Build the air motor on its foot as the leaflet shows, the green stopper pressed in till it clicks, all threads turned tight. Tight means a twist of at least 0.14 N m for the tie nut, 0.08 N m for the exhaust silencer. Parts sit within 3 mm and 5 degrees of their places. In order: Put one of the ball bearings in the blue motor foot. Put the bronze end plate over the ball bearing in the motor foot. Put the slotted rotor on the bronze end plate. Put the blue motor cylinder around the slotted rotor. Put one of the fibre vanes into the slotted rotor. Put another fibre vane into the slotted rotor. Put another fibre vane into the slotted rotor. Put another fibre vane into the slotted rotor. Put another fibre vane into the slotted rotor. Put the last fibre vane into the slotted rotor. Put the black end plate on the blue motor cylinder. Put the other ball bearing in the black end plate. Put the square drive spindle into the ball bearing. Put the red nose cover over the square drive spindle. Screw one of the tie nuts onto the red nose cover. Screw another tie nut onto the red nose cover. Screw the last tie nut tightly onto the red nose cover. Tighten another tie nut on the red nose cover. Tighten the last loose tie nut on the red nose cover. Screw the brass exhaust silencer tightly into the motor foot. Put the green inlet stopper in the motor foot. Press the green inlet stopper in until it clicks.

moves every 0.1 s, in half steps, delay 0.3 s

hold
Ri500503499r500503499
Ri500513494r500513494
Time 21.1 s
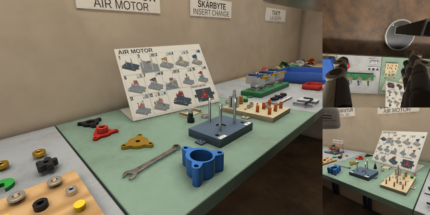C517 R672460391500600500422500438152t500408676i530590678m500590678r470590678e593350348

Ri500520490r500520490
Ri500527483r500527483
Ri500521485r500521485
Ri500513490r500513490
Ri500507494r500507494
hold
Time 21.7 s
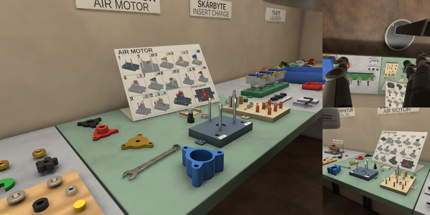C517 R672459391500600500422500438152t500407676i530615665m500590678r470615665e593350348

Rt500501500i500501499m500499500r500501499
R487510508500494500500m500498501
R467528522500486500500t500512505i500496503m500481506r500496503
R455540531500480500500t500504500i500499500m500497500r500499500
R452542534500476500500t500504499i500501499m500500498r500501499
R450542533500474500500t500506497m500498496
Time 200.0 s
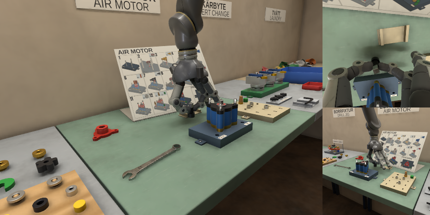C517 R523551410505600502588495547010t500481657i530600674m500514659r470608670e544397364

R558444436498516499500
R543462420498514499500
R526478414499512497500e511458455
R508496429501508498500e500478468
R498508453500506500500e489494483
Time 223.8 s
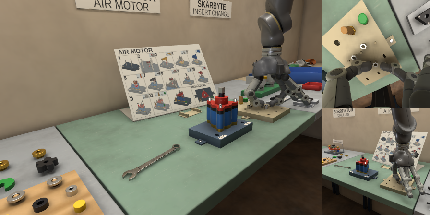C517 R592556421500600500600500503019t500477658i530625657m500520660r470624657e591396382

Rt500505500m500495500
Rt500504500m500495500
Rt500503500m500495500
Rt500504500m500495500
Rt500502498i500498502m500495497r500498502
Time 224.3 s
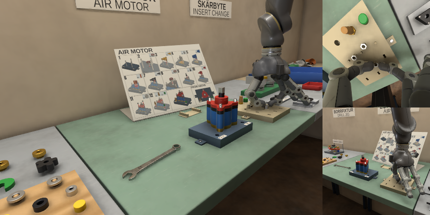C517 R592556421500600500600500503009t500482658i530625657m500515660r470624657e591396382

Ri500495505r500495504
Ri500493506r500493506
Rt500504498i500495504m500494497r500493505
Ri500496503r500493505
Rt500505498i500495503m500493497r500494505
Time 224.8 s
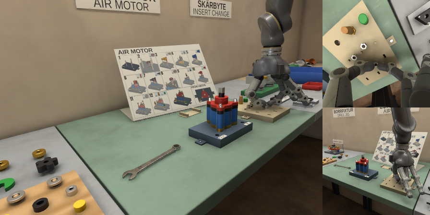C517 R592556421500600500600500503006t500483658i530622660m500512660r470621660e591396382

Ri500494504m500492496r500494504
R500498500t500506497i500493505m500491496r500494504
R496488499500498500500i500493504m500490495
R489476500500496500500t500507497i500494504m500489495r500496502
R466464499500486500500t500507496i500495503m500489494r500495503e489472483
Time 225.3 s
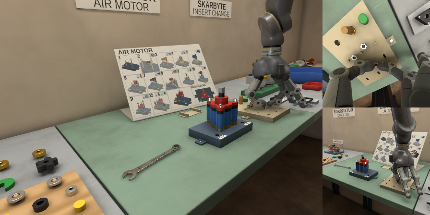C517 R592556421500600500600500503005t500484658i530613666m500512660r470611668e591396382

R442456497500476500500t500508496i500496503m500488494r500495503
R421452489500464500500t500508495i500496502m500487492r500496503
R409450483500454500500t500509495i500495502r500496502
R406450478498450499500i500496502m500486492r500496502
R407452470498446499500t500510494i500496502m500485491r500496502
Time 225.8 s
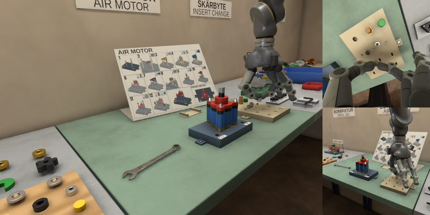C517 R583547420500600501599500517005t500484658i530604672m500512660r470604672e588390378

R408456461500444500500i500496502r500496502
R410458456500444500500
R410462447499444502500i500497502r500496501
R414470442498448499500e480476467
R421482436498454499500e474484472
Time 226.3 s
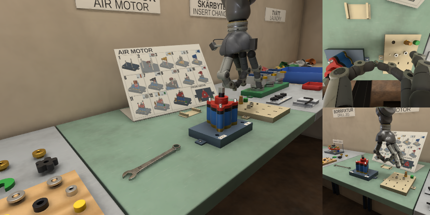C517 R557534412500600501578500563005t500484658i530598675m500512660r470598675e577379368

R430496433500460500500
R450516449499470502500
R473530469497480501500
R491524488
R499508497500498500500
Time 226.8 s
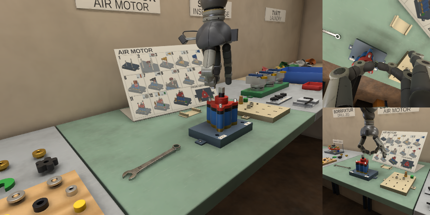C517 R535529395500600501543499590005t500484658i530596676m500512660r470595676e568373359

hold
hold
hold
hold
hold
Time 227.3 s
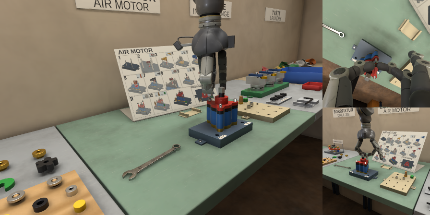C517 R533533392500600500537500593005t500484658i530595676m500512660r470595676e565376360

R500502500
R500508500
R499512502499500502500
R500510500
R500510500
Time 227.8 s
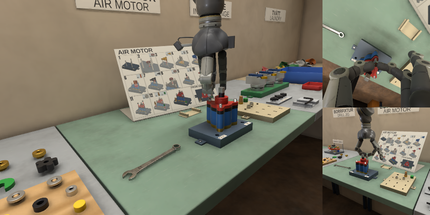C517 R533533393500600500537500593005t500484658i530595676m500512660r470595676e565376360

R500512500
R500510500
R500500500
hold
hold
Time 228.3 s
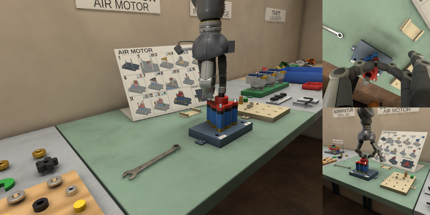C517 R533536393499600500537501593005t500484658i530595676m500512660r470595676e564378362

hold
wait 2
R500500500498530499500
R500500500498562499500
R500500500500572500500
R500500500502570501500
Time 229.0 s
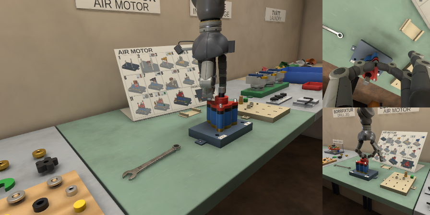C517 R533536393499600500537501593005t500484658i530595676m500512660r470595676e564378361

R500500500500570500500
R499500502501572498500
R499500502501570498500
R499500502500564500500t500508496i500499500m500488494
R499500502500540500500t500503499m500496498
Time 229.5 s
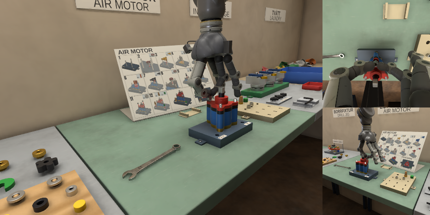C517 R533536393499600500585501552005t500484658i530595676m500512660r470595676e559377358

R499500502500508500500t500499500i500501500m500501500
R499506502500460500500t500497500i500501500m500502500e516504516
R502510501499420497500t500496500m500504500
R507514498499420497500t500495500m500504500
R513516494498440499500t500493500i500514492m500507500r500513493
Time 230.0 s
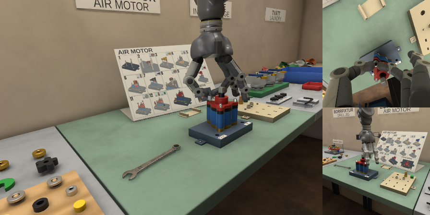C517 R534535393499600500600501510005t500484658i530595676m500513660r470595676e554377354

R518510498500468500500i500521487m500505500r500517491
R515502505t500496499i500520487r500521487
R501500515t500499499i500515489r500513491
R488500523i500509492r500510493
R493500532t500503499i500506495r500506496
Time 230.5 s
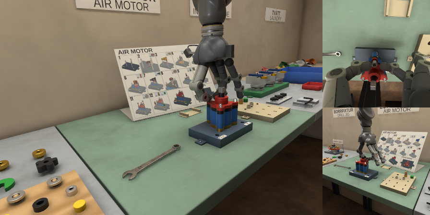C517 R536538392500600500578500562021t500476658i530607670m500520660r470605670e559379359

R506500532t500504499r500505497
R507500528t500505499r500504497
R498500516t500506499
R467500484t500505499
R443500457
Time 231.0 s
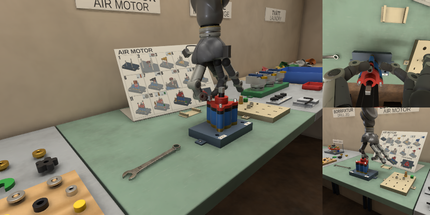C517 R535539398500600500578500562025t500472658i530624657m500521660r470622659e559381361

R462500457t500501500
R497498471e501492492
R521498488t500499500e516492503
R526500492e515494505
R520500486e510494501
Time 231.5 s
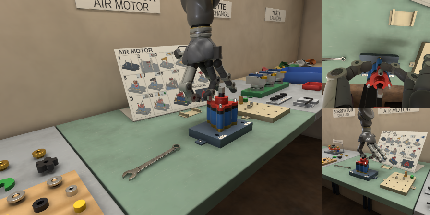C517 R527539393501600500578500562019t500478658i530624657m500521660r470625657e554381358

R515500482m500498499e506494496
R515500488
R518500498m500496498
R519500511
R519500519m500499500
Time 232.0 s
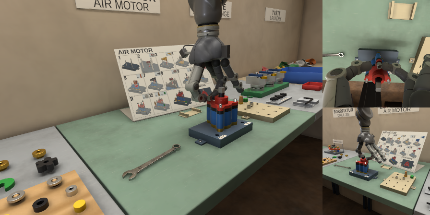C517 R532538391500600500578500562023t500477658i530624657m500523661r470625657e557379359

R504500525m500501500
R490500528t500501500
R494500534
R507502534t500504499
R509500529t500505499
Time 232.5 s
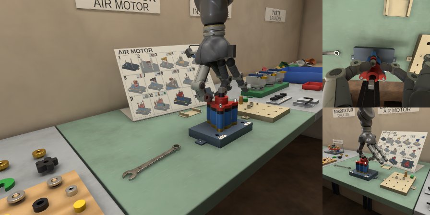C517 R536538393500600500578500562022t500474658i530624657m500520660r470625657e560379360

R498500516t500506498
R467500484t500505498
R441500456t500502499
R462500457t500499500
R498500474
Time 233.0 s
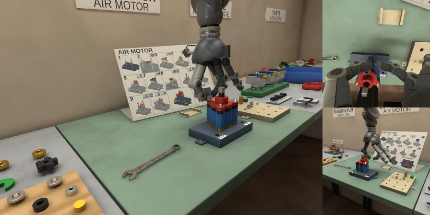C517 R535538400500600500578500562020t500477658i530624657m500521660r470625657e560381363

R520498490
R526500492
R522500485m500499500
R517500481m500498500
R517500487
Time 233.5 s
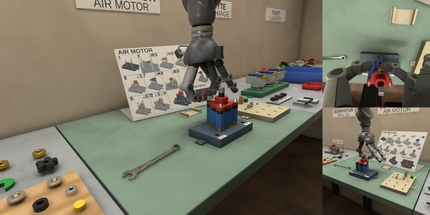C517 R529538393500600500578500562020t500478658i530624657m500521660r470625657e555380358

R518500498m500496499
R519500511m500496499
R520500522m500499500
R505500527
R490500528m500501500
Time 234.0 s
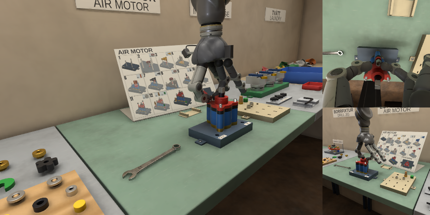C517 R534538390500600500578500562020t500478657i530624657m500521660r470625657e557379358

R494500536
R507502534t500504499
R509500529t500505499
R498500516t500505498
R467500484t500504498
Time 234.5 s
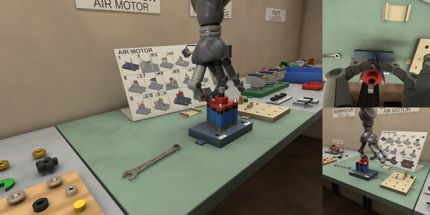C517 R534538396500600500578500562023t500474659i530624657m500520660r470625657e559380361

R443500457t500501499
R462500457t500499500
R499498472
R521498488
R524500491e518494508
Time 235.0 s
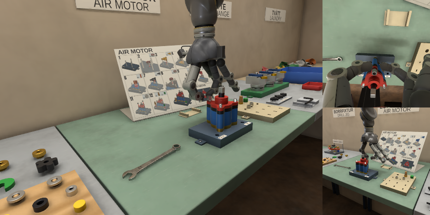C517 R529539396500600500578500562018t500479657i530624657m500520660r470625657e555381360

R522500485e517494506
R517500481
R515502486m500497499
R514500496
R510500501m500497499
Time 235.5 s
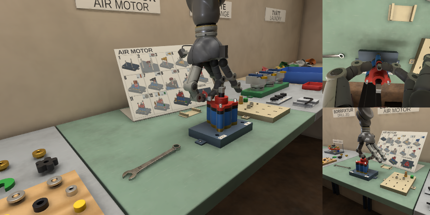C517 R531538392500600500578500562022t500478657i530624657m500523661r470625657e557379359

Rm500499500
hold
Rm500501500
R501500503
R509500510
